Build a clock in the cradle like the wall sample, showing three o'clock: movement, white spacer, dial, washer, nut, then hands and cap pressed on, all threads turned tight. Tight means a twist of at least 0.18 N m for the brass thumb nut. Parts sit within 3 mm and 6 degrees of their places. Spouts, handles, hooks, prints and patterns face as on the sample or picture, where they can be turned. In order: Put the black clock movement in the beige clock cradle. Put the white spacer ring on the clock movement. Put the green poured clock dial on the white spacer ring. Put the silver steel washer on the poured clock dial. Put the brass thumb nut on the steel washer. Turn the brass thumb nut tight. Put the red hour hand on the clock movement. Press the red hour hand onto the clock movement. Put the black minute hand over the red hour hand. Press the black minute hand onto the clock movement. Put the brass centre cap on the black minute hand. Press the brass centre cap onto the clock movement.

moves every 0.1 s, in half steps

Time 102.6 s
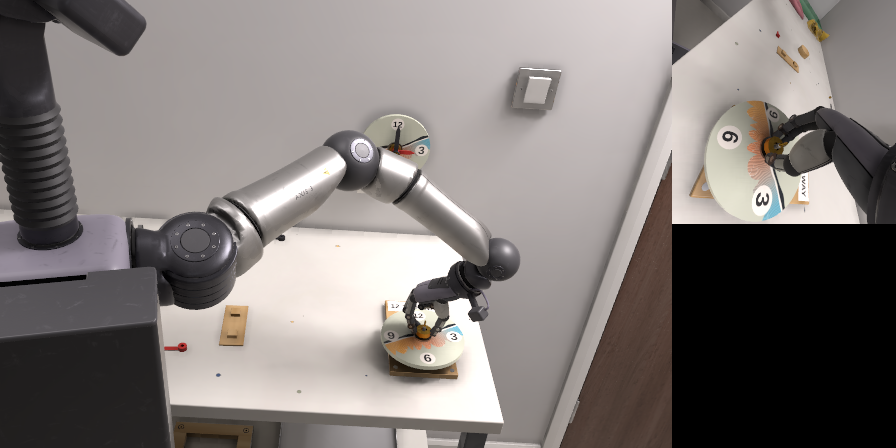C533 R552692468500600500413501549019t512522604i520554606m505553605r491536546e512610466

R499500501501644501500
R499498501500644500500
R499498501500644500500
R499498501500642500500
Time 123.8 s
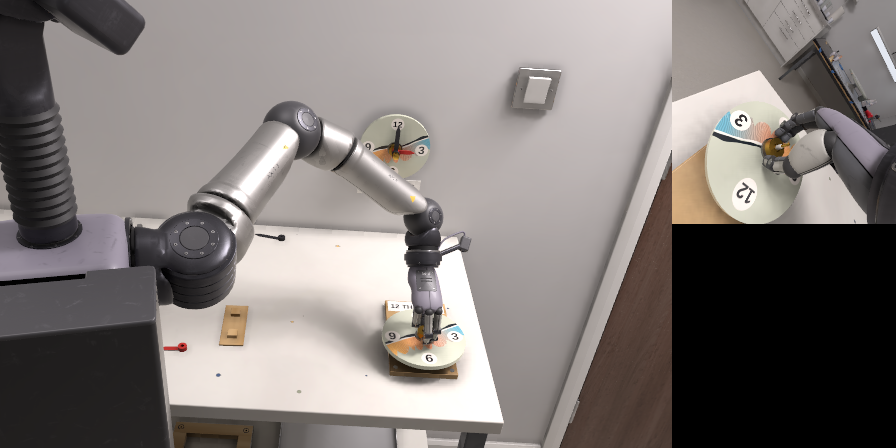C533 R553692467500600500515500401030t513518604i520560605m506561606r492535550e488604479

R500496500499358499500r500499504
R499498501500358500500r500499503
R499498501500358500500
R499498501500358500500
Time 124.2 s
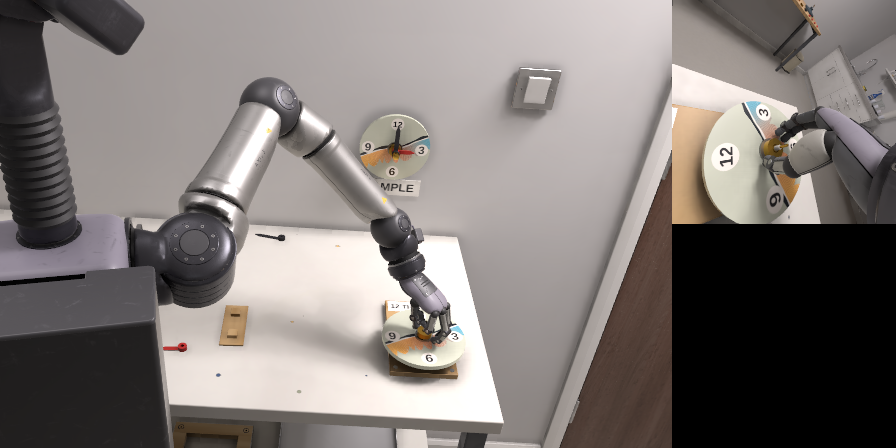C533 R553692467500600500580500440031t513518605i520561605m506561606r492534554e481595478

R499498501501358499500
R499498501501358499500e556464460
R497498503503358500500
R496498504501358501500e580486453
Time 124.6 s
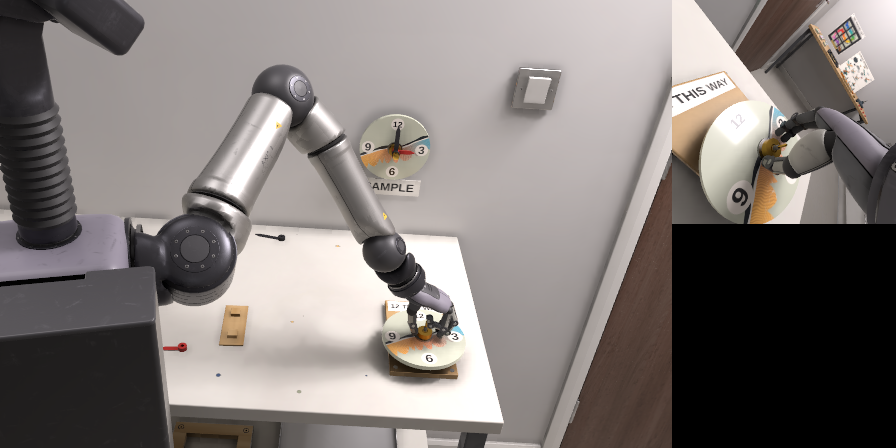C533 R554692467500600499599500514031t513517605i520561605m506561606r492534555e488588472

R494498503501358501500
R496500501501360501500
R496500501501360501500
R494498500501360501500
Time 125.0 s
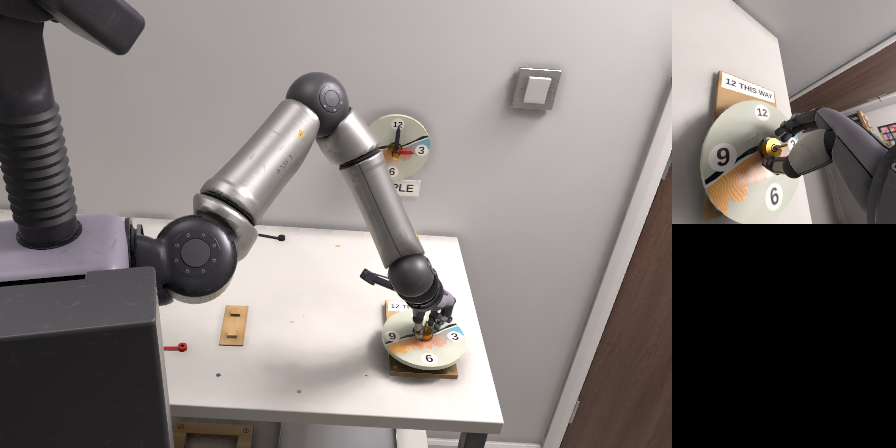C533 R554692468500600499561500579031t513517605i520561605m506561606r492534555e501589465

R496498499501358501500
R496498499501358501500
R496500496499358501500
R496498496499360501500
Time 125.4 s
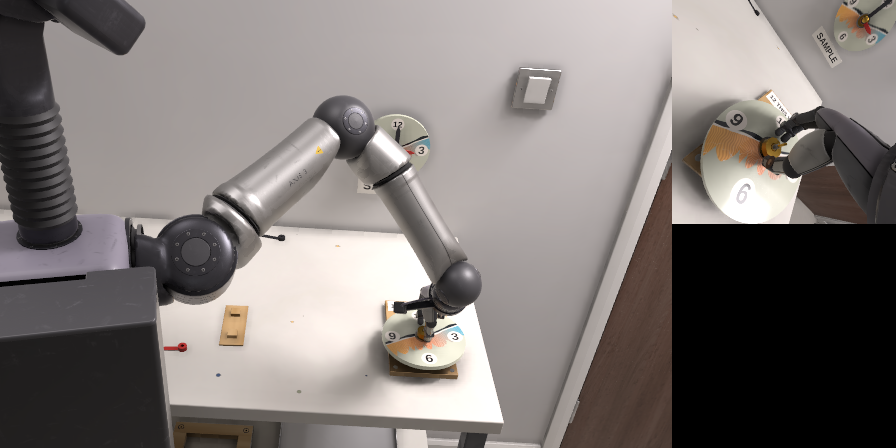C533 R553692468500600500488500599031t513517605i520561605m506561606r492534555e510596462

R496498496499360501500
R496498496499362501500
R497498497500378500500r500500501e521544496
R497498497500402500500
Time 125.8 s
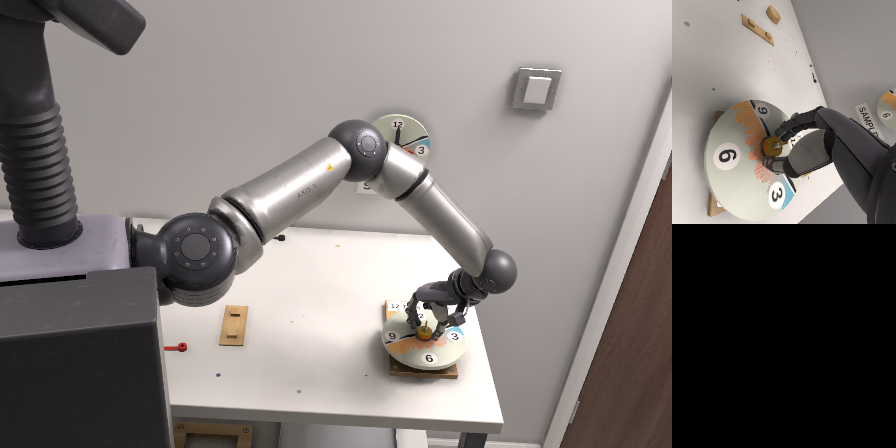C533 R553692468500600500423500564031t513518605i520561605m506561606r492534555e514604461

R497498497500438500500
R499498499500468500500
hold
R497498500500496500500
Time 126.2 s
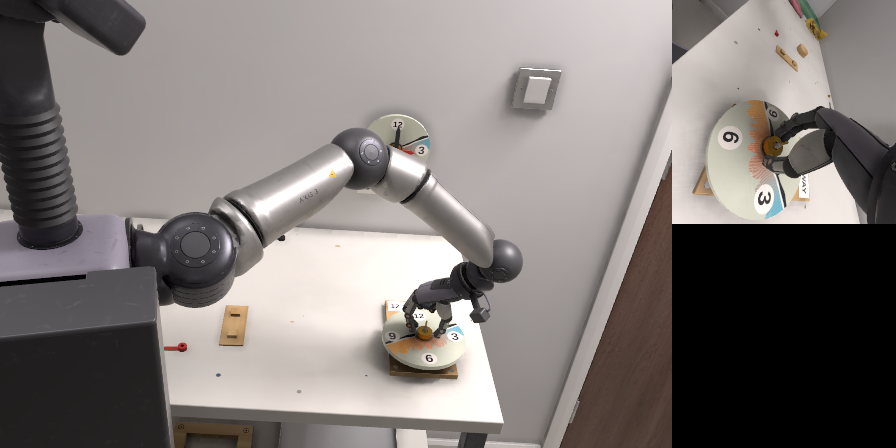C533 R553692468500600500409500541030t513518605i520561605m506561606r492534555e515607461

hold
R497498500
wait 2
Rt500505500i500495500m499494500
R497498500500502500500
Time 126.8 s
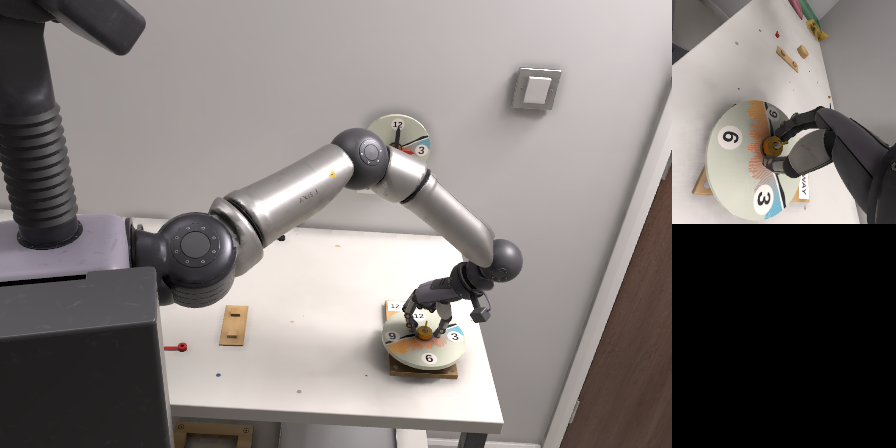C533 R553692468500600500409500541028t513519605i520560605m506560606r492534555e515607461

Rt500505500i500495500m500494500
R496498499500504500500t500499500i500495500m500494500
R496498499500504500500t500499500i500499500m500494500
R497498500500506500500t500504499i500498499m500498499
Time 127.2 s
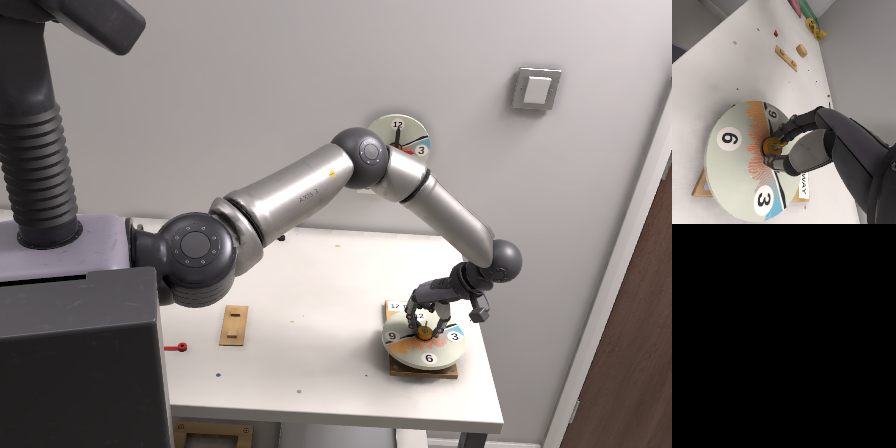C533 R553692468500600500409500542022t512520605i520555606m505553606r492534555e515606462

R499500499500508500500t501510498i499497499m500498498r500500498
R499500499500514500500t501513497i499496499m500497498
R497498500500532500500t501510498m500497498r500500497
R497498500500554500500m500496498
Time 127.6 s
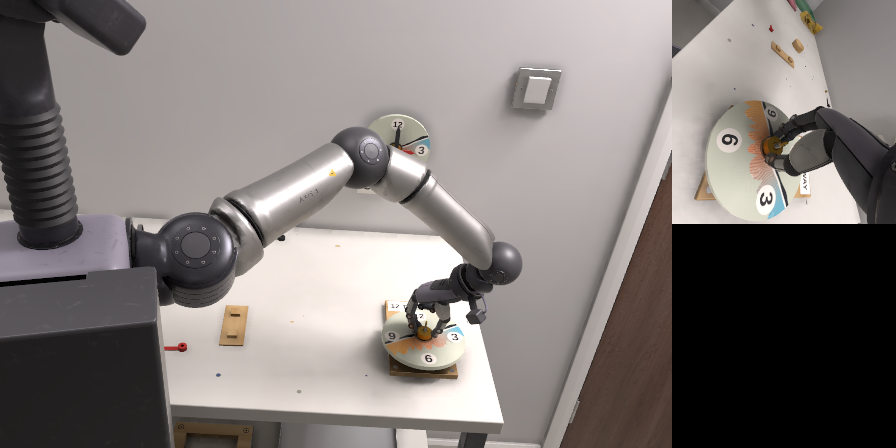C533 R553692468500600500413500549020t512522604i520555605m505554606r492534553e515606461

R499498501499586499500t502509498i500495499m500495498r500500498e493470496
R499498501500610500500r500500498
R500498500500628500500r500500498
R500498500501636499500t502510498r500500498
